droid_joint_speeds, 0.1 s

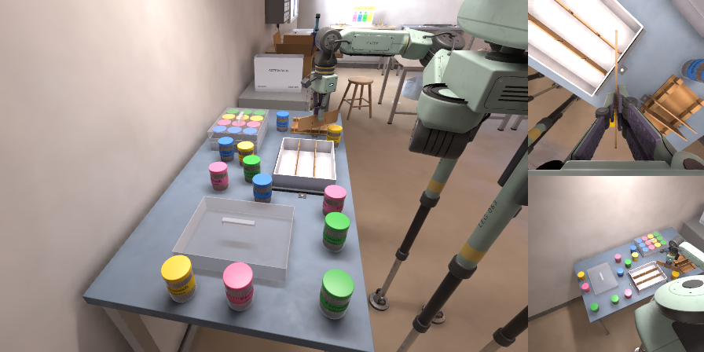R joints 106 111 -74 119 -64 93 -22, 517 -260 140, 0 0 -100, 62 -78 0, 2. Torso joints 597. Base. Camera 526 656 506, 18 -80 -58, -98 -21 -1

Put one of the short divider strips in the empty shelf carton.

[-0.29, -0.09, 0.12, 0.28, -0.04, 0.03, 1.26, 1.00, 0.005, 0.000, 0.000, 0.00]
